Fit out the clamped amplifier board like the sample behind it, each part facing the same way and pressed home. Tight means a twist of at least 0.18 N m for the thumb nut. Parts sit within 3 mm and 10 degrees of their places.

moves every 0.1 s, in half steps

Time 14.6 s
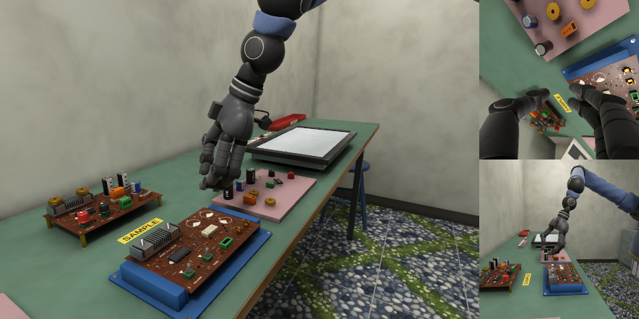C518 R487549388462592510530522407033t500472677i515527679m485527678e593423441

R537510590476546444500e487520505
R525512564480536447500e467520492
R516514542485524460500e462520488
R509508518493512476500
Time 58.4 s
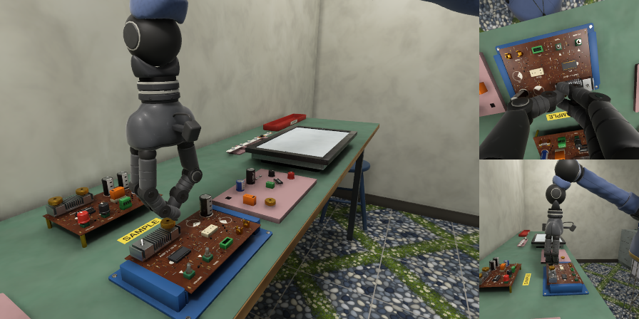C518 R472552355500600500433500426000t500498673i515504676m485505676e557434414

R496498505500396500500t500512493i500489495m500491496
R495498503500400500500t500506496i500493497m500496498e504466476
R494498501501408497500t500501499i500498499m500501500e500480481
R494498501502412499500t500495501i500503501m500505502
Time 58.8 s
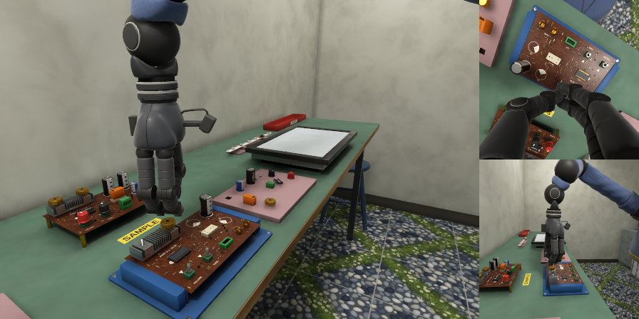C518 R471552356500600500496500400000t500496674i515505677m485506676e558427410

R495498499500410500500t500495501i500503501
R496498500499404498500i500503501
R493498497501400497500
R493498497502396499500e500466461
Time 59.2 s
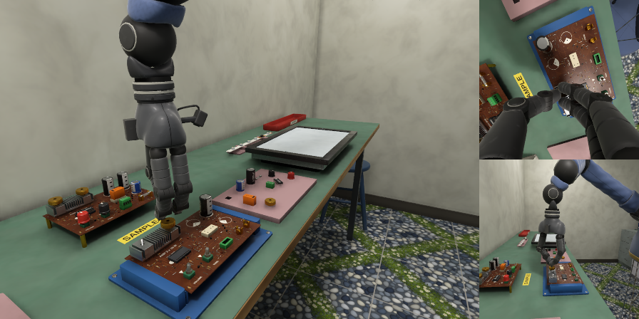C518 R469552356500600500561500421000t500492675i515507678m485510678e559422405

R492498495500392500500t500513494i500490496m500490496
R494498494500392500500t500525486i500480490m500480490e501464460
R496498493500392500500t500528482i500477487m500477487e498464454
R498498492501390497500t500520488i500482491m500484492e501464451
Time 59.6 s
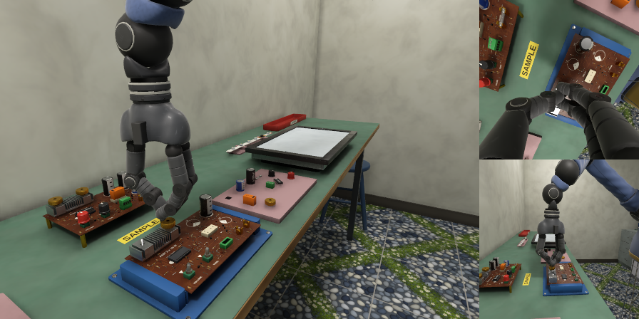C518 R468552355500600500599500488000t500498672i515504676m485505675e559413396

R498498492499390498500t500513492i500487494m500489495e502468452
R498498489499388498500t500507495i500492496m500494497
R500496493500388500500t500502498i500497498m500498499
R504498491500388500500t500497501i500501501m500503501
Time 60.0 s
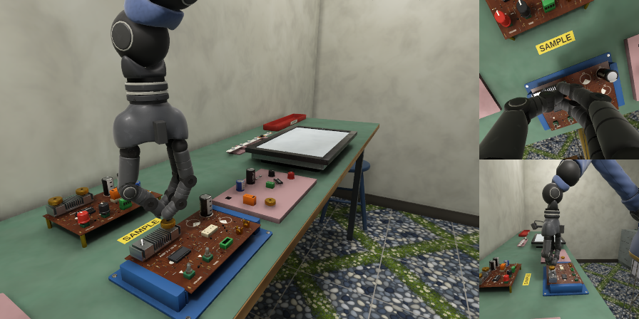C518 R468552353500600500578500563000t500496672i515505677m485506676e560406385

R505498492500388500500t500495502i500504502m500505502e504470444
R507498491499388498500t500495502
R508496493499398498500
R507498496500408500500t500503499i500497499m500498499e501492483
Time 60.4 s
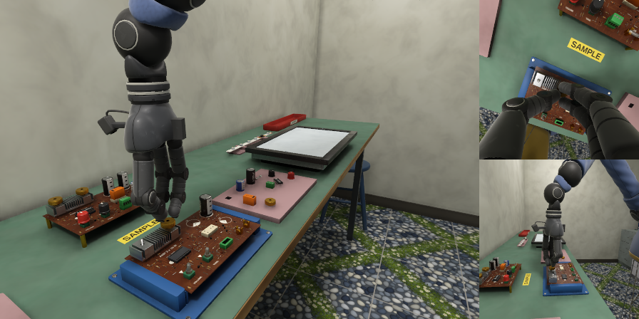C518 R469552352500600500512500599000t500491674i515508678m485510678e561399373

R506498499500412500500t500517492i500486493m500487494e499502503
R506498499500414500500t500528483i500477487m500477488e498508515
R506498499502416499500i500478488e499502503
R508500498502424499500t500518490i500484492m500486493e497502499
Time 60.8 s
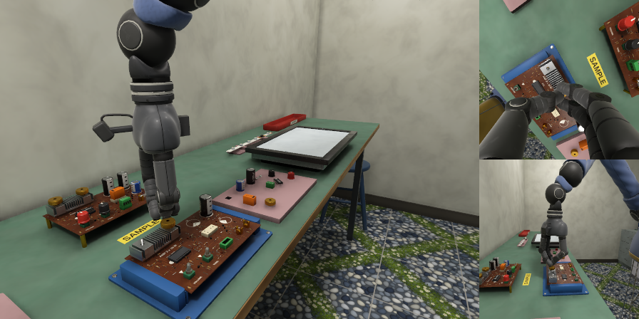C518 R470552352500600500453500588000t500498672i515504676m485505675e562399374

R505510497501452497500t500512494i500489495m500491496e492512510
R502518499499482498500t500506497i500493497m500495498e486524523
R500522500t500501499i500498499m500499500e484528528
R502516499500510500500t500495501i500502501m500504501e487530536
